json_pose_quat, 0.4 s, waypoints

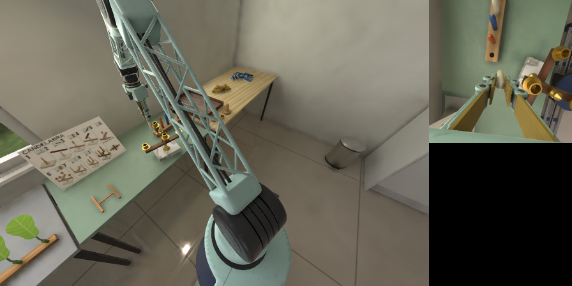R 917 -232 987, 2 -1 -100, -100 -1 -2, 20. Base. Camera 29 146 1602, 41 -55 -73, -80 -60 0
{"arm": {"position": [0.917, -0.232, 0.987], "rotation": [0.004, -0.710, 0.704, -0.012], "gripper": 0.020}, "base": [0.000, 0.000, 0.000]}

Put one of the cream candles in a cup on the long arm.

{"arm": {"position": [0.819, -0.126, 1.044], "rotation": [0.000, -0.710, 0.704, 0.000], "gripper": 0.000}}
